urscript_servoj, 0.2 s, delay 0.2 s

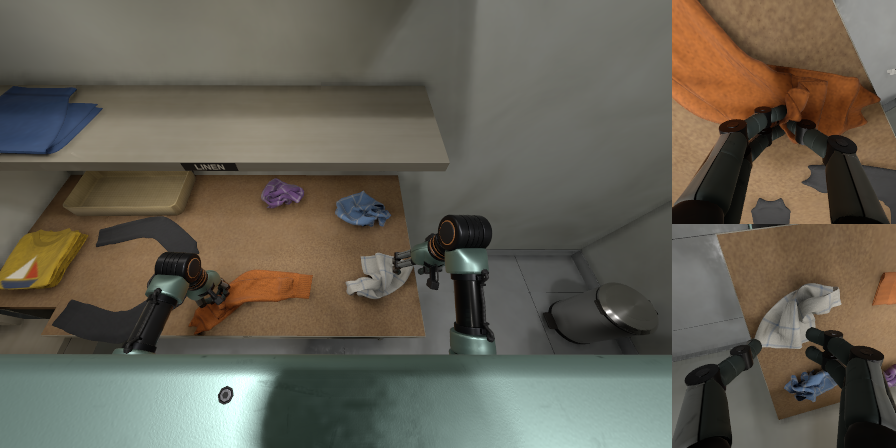R joints -7 1 122 12 -109 -80, 381 -201 972, 8 17 -98, 9 98 18, 49, tips 0 -34 146, 12 32 146, -12 32 146. L joints -13 24 99 24 -85 -38, 345 361 837, 0 0 -100, -75 66 0, 0, tips 0 10 146, 12 -4 146, -12 -4 148. Torso joints 871. Base. Head 0 58. Camera 121 1 1618, 53 0 -85, 0 -100 0
servoj([-0.1230, 0.0219, 2.1228, 0.2070, -1.9045, -1.3883]) # right
rq_move(156) # right
set_thumb([0.000, -0.034, 0.146]) # right
set_index([0.012, 0.032, 0.146]) # right
set_middle([-0.012, 0.032, 0.146]) # right
servoj([-0.2325, 0.4203, 1.7236, 0.4106, -1.4760, -0.6561]) # left
rq_move(255) # left
set_thumb([0.000, 0.010, 0.146]) # left
set_index([0.012, -0.004, 0.146]) # left
set_middle([-0.012, -0.004, 0.148]) # left
set_torso([0.871])
set_base([0.000, 0.000, 0.0000])
set_head([0.0009, 1.0115])

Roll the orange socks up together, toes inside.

set_middle([-0.012, 0.033, 0.146]) # right
servoj([-0.2888, 0.4859, 1.7478, 0.4695, -1.4368, -0.6357]) # left
rq_move(254) # left
set_thumb([0.000, -0.016, 0.131]) # left
set_index([0.012, 0.015, 0.136]) # left
set_middle([-0.012, 0.018, 0.136]) # left
set_head([-0.0004, 1.0109])
